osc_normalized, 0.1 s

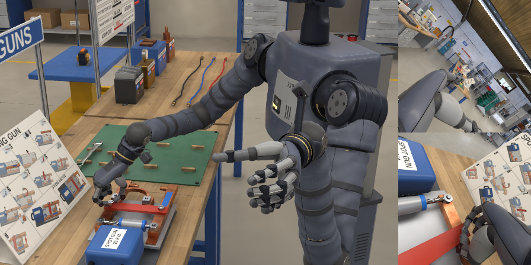R 555 -205 55, 0 1 -100, 99 15 0, 5, tips 18 32 106, 19 60 108, 7 45 63, -10 42 56, -22 42 51. L 462 488 501, 100 7 4, 8 -99 -11, 96, tips 15 12 123, 21 -106 124, 4 -106 125, -13 -107 122, -28 -104 102. Base. Camera 737 1124 872, -30 -86 -41, -95 33 -1

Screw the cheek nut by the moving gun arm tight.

[0.000, 0.000, 0.000, 0.003, 0.001, -0.301, 1.00, 0.000, 0.000, 0.000, 0.000, 0.000, 0.000, 0.000, 0.000, 0.000, 0.000, 0.000, 0.000, 0.000, 0.000, 0.000, 0.000, 0.000, 0.000, 0.000, 0.000, 0.000, -1.00, 0.000, 0.000, 0.000, 0.000, 0.000, 0.000, 0.000, 0.000, 0.000, 0.000, 0.000, 0.000, 0.000, 0.000, 0.000, 0.000, 0.000, 0.000]
